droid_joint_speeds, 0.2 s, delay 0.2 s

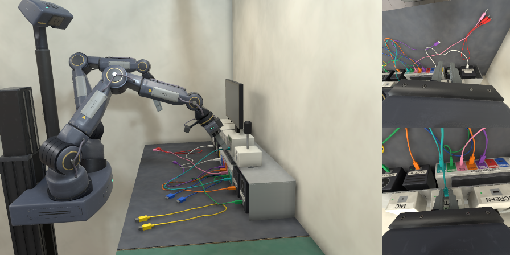R joints -50 58 -58 72 28 41 -1, 663 -63 163, 53 0 -85, 0 100 0, 11. L joints -37 -9 -35 102 -22 68 -8, 398 308 273, 30 -7 -95, 20 98 -1, 18. Torso joints 454. Base. Camera 446 -1293 521, 7 97 -22, 100 -8 -4

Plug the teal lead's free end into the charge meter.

[0.00, 0.00, 0.00, 0.01, 0.00, -0.01, 0.00, 0.76, 0.00, 0.00, 0.00, 0.00, 0.00, 0.00, 0.00, 0.84, 0.000, 0.000, 0.000, 0.00]
